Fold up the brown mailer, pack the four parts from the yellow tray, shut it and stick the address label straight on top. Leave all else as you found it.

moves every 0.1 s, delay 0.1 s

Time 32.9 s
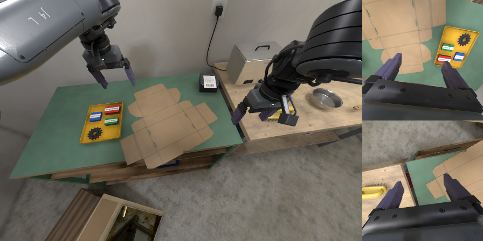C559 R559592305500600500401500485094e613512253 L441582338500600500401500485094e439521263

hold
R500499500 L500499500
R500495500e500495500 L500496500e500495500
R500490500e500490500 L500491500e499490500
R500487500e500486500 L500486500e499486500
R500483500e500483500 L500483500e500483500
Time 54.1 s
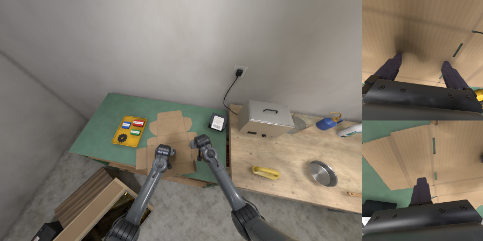C559 R527707325495596526401500483000e565653225 L475717310496598521401500484094e448651213

R522502543503500500500
R519505541504500500500
R511517538504500501500
R503528531504500501500
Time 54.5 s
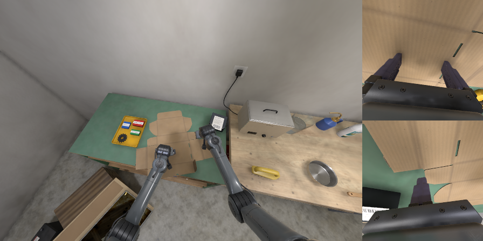C559 R535709344495595531401500483000e563650238 L475717310496598521401500484094e447651213

R499524517503500500500
R499514504
R495506498
R491502496
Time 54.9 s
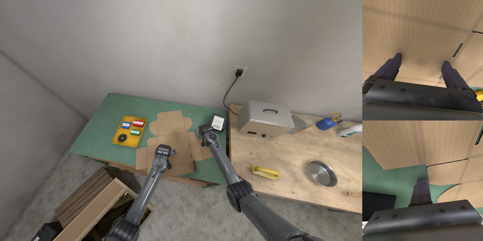C559 R535717351494594534401500483000e562646247 L475717310496598521401500484094e447651214

R491501497
R495500497
R495496497
R495491497
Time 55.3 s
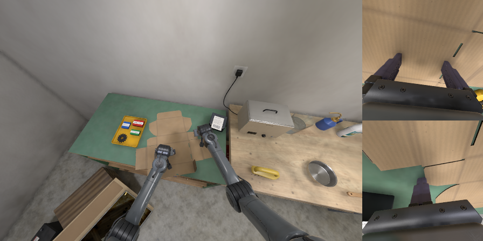C559 R533716350495594534401501484000e561646246 L475717310496598521401500483094e447651213

R492485497
R489479496
R483475495
R476474494
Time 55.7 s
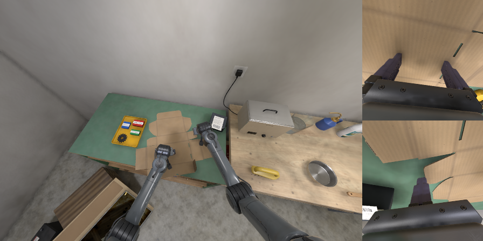C559 R531709350495594534401501484000e561647245 L475717310496598521401500483094e447651213

R468478492
R462484491
R458495490
R457507490
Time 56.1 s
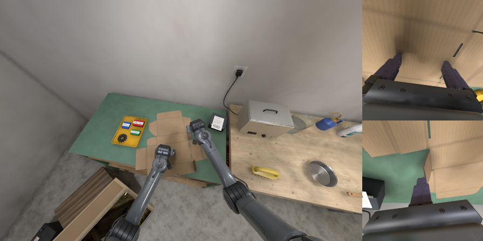C559 R515699347495594534401500483000e557646246 L475717310496598521401500483094e447651213

R463519491
R470526494
R482531496
R492529497
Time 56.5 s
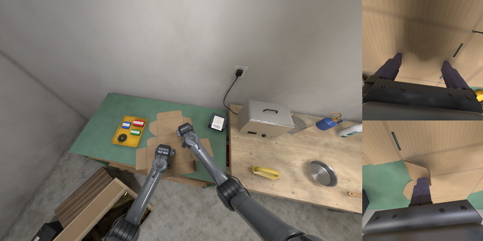C559 R502708345495594534401500483000e552644249 L475717310496598521401500483094e448651214

R498521498
R499513498
R500506499
hold
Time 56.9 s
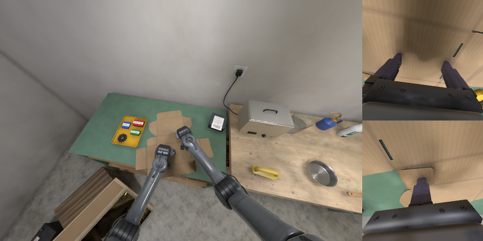C559 R501715345494594534401500483000e549643250 L475717310496598521401500483094e447651214

hold
R503488490 L491487500
R506474480500500500518 L479470503501500500500
R504474473499500500500 L466471513503500500500
R501484471497500500537 L458484521504500501500
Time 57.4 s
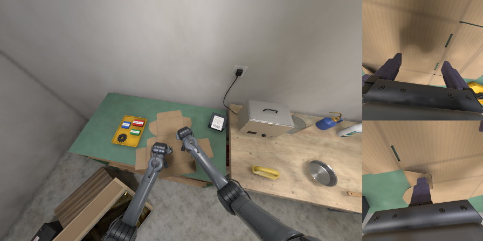C559 R503708339494594533401500483000e552646245 L469709311496597522401500483094e445651213

R499494471496500499500 L454491525505500501500
R498499472495500499540 L454493524505500501494
R498503473495500499540 L455495524505500501500
R498505475496500499540 L457497523505500501472
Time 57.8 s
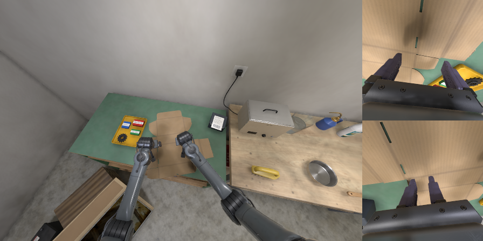C559 R502705326495596527401500483036e556649238 L449705321495596529401500483094e442651215

R498510478496500499532 L467503518504500501500
R499516481497500500536 L478509513503500501460
R500520485497500500500 L486512509501500500461
R501522488497500499500 L490512506500500500460
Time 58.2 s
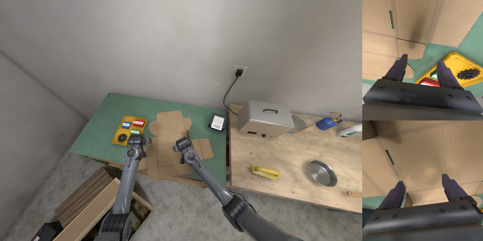C559 R502712316496598522401500483094e557651232 L435708329495594533401500483054e440649221

R500516494 L493512506500500500468
R500510497 L494513505500500500460
R500508497 L494513505
R500507497 L494512505
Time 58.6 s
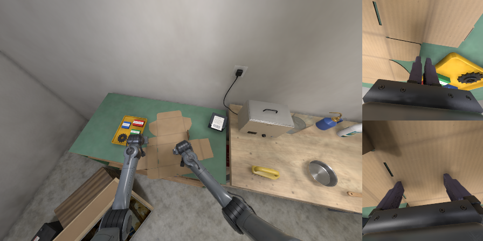C559 R502717314497598521401500483094e556651231 L432713331495594533401500484003e440648223

R500507497 L496511503
L500509500
L505505500
L509502500
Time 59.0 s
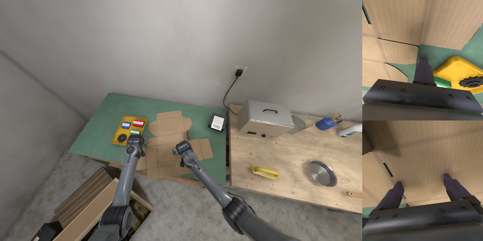C559 R502717314497598521401500483094e556651231 L431717333495594533401500484000e439647226

L507500500
L506499500500500500500
L505495499
L506490499
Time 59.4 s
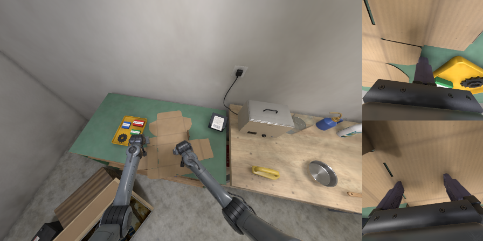C559 R502717314497598521401500483094e557651231 L433717333494594533401499483000e440647226

L508484499
L511479500
L518476501
L524474502
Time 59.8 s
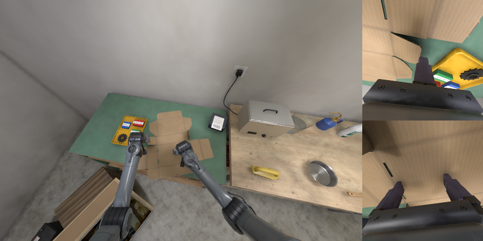C559 R502717314497598521401500483094e557651231 L435709334494594534401499483000e440647225

L533477503
L539484505
L543495505
L542506505
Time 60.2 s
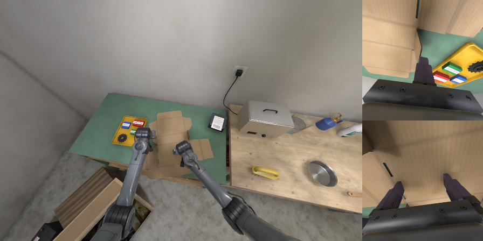C559 R502717314497598521401500484094e557651231 L449699336494594533401500483000e442647227

L537519505
R501507496 L529530504
L515535501
L502535499
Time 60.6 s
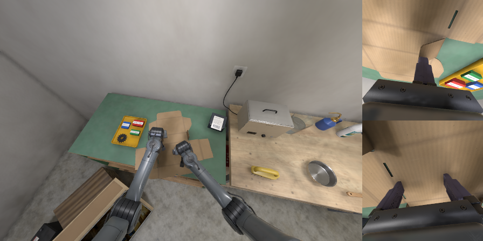C559 R501717314496598521401500483094e556651230 L465707339495594534401501483000e448644231

L503524499
L501511497
L496490487
L491475474
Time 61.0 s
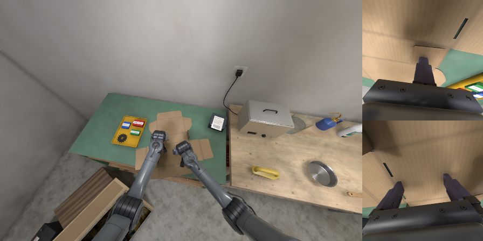C559 R502717314497598521401500484094e557651230 L465714338495594534401500483000e450643233

L485478464499500500500
L481489458497500500500
L479498455496500500500
L478501455496500499500
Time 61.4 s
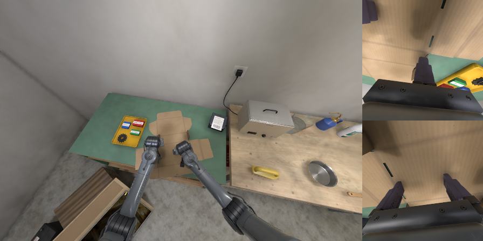C559 R502717314497598521401500484094e557651230 L458706322495595532401500483000e444650218

L478502454496500499500
L478503455496500500500
L478503455496500500500
L478503455496500500500
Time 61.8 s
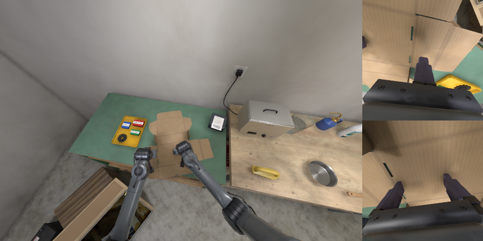C559 R502717314497598521401500484094e557651230 L448707300496597526401500483000e440654196

L479504455496500499500
L481506457496499499500
L489518461495500500500
L497528468495500500500
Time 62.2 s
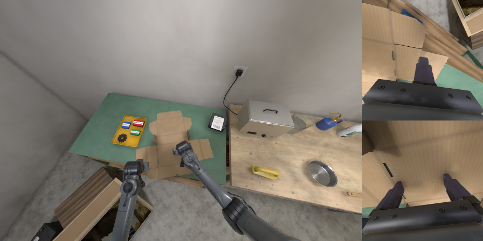C559 R502717314497598521401500484094e557651230 L441709284497598521401500483000e442653183

L500526481
L502517493
L506508500
L509502501
